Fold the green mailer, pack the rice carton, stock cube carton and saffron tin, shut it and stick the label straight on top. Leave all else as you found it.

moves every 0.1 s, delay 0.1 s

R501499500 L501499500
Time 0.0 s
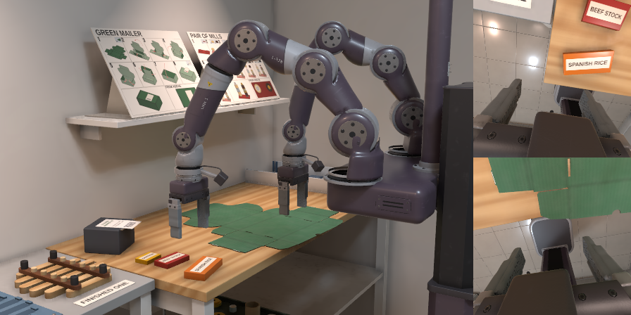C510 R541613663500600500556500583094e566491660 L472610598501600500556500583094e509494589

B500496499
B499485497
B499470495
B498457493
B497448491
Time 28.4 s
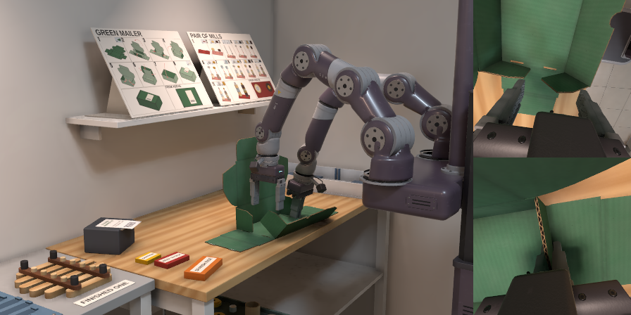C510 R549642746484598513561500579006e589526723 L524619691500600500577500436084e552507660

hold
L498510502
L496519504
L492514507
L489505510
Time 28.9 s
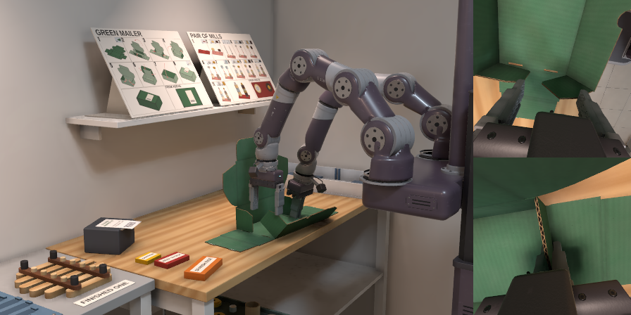C510 R549642746484598513561500579006e589525723 L522623692501600500577499436085e551510662

L488506511
L488507511
L489508509
L492509507
L495508505
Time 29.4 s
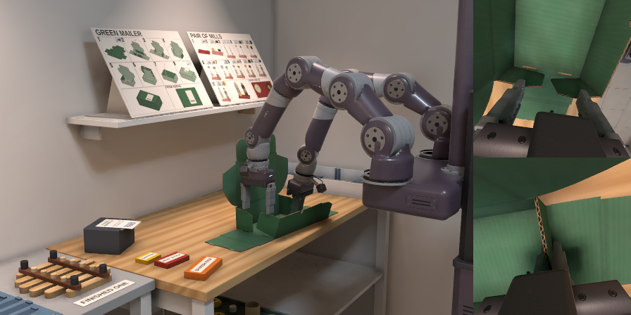C510 R549642746484598513561500579006e589526723 L516624698501600500577499436084e548515664

L497508503500500501492
L499509502
L501510502501500501485
L503511501
R502509500500500500516 L504512502
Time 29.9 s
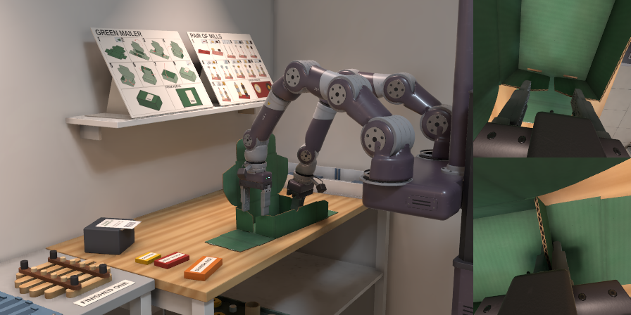C510 R549642746484598513561500579006e589526723 L515626699500600500577500436066e547518665

R502506500
R503500499499500499500
R505481495498501498500
R509461493497501496491
R517454494496501495500
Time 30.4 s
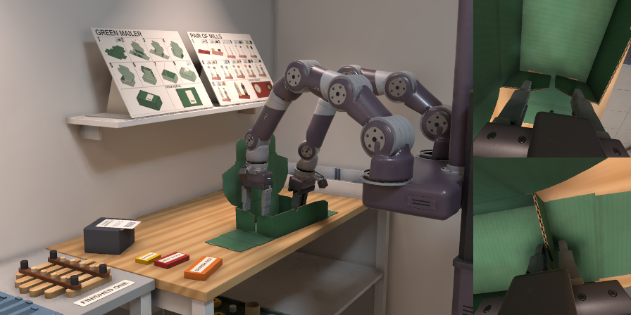C510 R552636745486598512562500578021e590522723 L515626700499600501577502436066e547517666

R525457495495501495495
R535468492495501494500
R542480489495501494494
R544495485495501494500
R541508484495501494500
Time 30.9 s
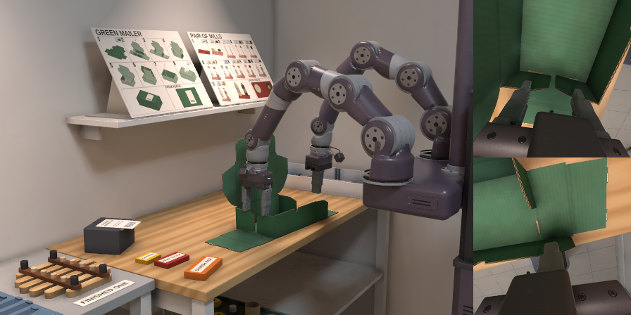C510 R570619740495600504563500577000e602504720 L515626700498600501577502436066e547518666

R525527486497501496500
R508539492
R496528506
R489509519500500499500
R482500522
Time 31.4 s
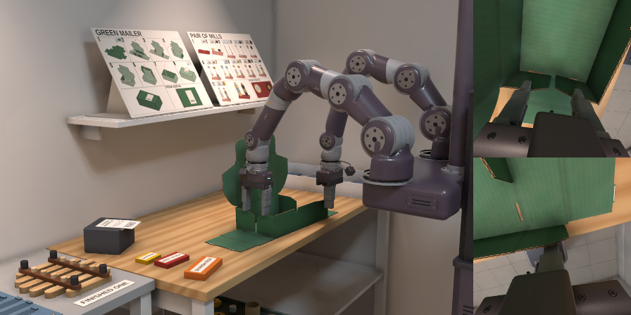C510 R577632738500600500564500577000e600510724 L515626700498600501577502436066e547517666

R475500519500500500500
R467500511
R462500502
R464500491
R469500483
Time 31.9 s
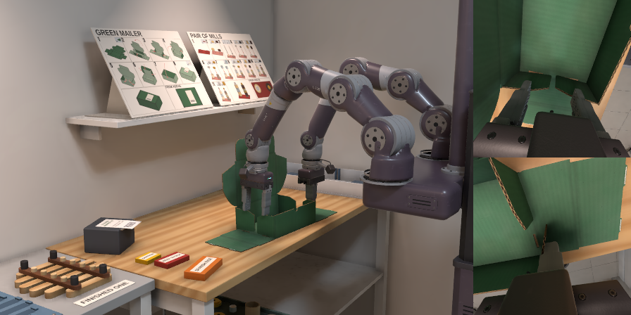C510 R561632744501600500564499577000e594516725 L515626701498600501577502436066e547517666

R477500478
R485500474
R493500473
R499500475
R503500480
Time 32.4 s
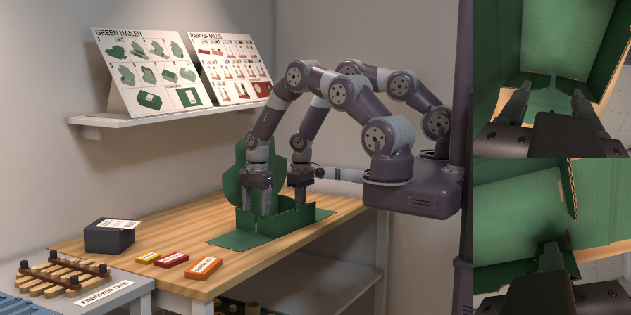C510 R553632731501600501564499577000e589518717 L515626701498600501577502436066e547517666

R504500485
R503500491
R502497497
R500480505
R500464515
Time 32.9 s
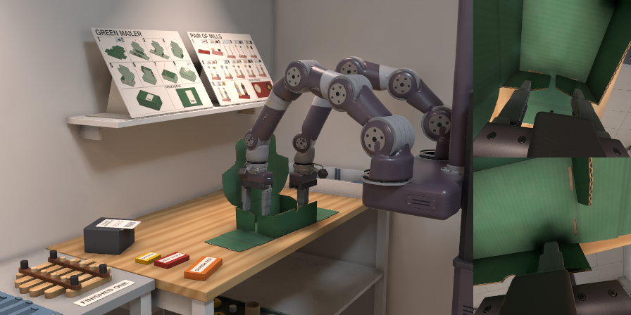C510 R554630726500600501564499577000e589516713 L515626700499600501577501436066e547517666

R507469529
R515483540
R520495545
R523501546
R525504546
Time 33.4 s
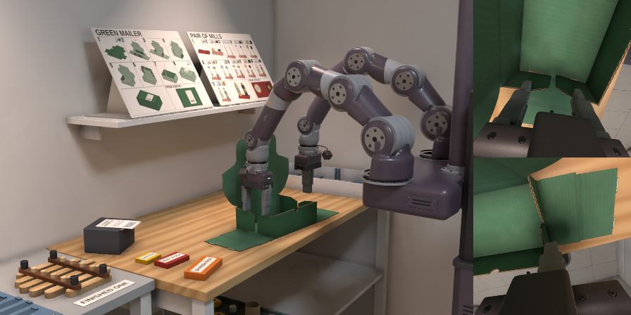C510 R561619744500600500564500577000e597508721 L515626700499600501577502436066e547517666

R524505546
R524507546
R524511544
R522521539
R519532533
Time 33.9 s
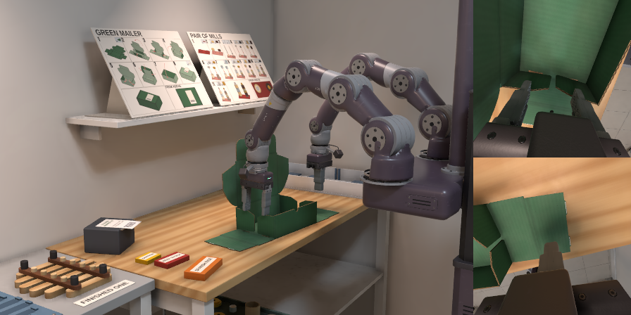C510 R574624769500600500564500577000e605513736 L515626701498600501577502436066e547517666

R514541523
R509545514
R504534507
R501519502
R500507500
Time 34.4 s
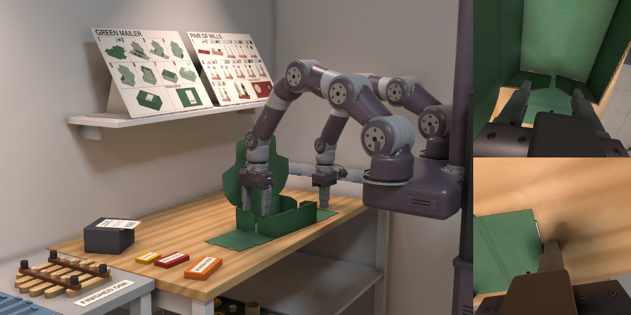C510 R579643778501600499564500577000e605530747 L515626701498600501577502436066e547517666

hold
hold
R499504495
R499504491
R499503490
R499502492499500500500
